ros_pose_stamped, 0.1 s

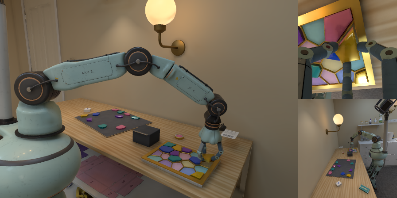R 447 -500 60, 13 9 -99, -74 -66 -15, 39, tips 0 -27 146, 24 14 146, -25 13 147. Base. Camera -320 -722 493, 79 57 -23, 59 -81 2
pose: {position: {x: 0.4472, y: -0.4998, z: 0.0605}, orientation: {x: -0.909, y: 0.410, z: -0.039, w: 0.067}}
gripper: {position: 0.0391}
thumb: {thumb_x: 0.0000, thumb_y: -0.0270, thumb_z: 0.1464}
index: {index_x: 0.0236, index_y: 0.0140, index_z: 0.1460}
middle: {middle_x: -0.0246, middle_y: 0.0135, middle_z: 0.1467}
base: {forward: 0.0000, left: 0.0000, turn_left: 0.000}

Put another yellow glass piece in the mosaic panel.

pose: {position: {x: 0.4479, y: -0.5005, z: 0.0565}, orientation: {x: -0.911, y: 0.406, z: -0.039, w: 0.067}}
gripper: {position: 0.0237}
thumb: {thumb_x: 0.0000, thumb_y: -0.0197, thumb_z: 0.1438}
index: {index_x: 0.0183, index_y: 0.0100, index_z: 0.1439}
middle: {middle_x: -0.0175, middle_y: 0.0074, middle_z: 0.1437}
base: {forward: 0.0000, left: 0.0002, turn_left: 0.000}
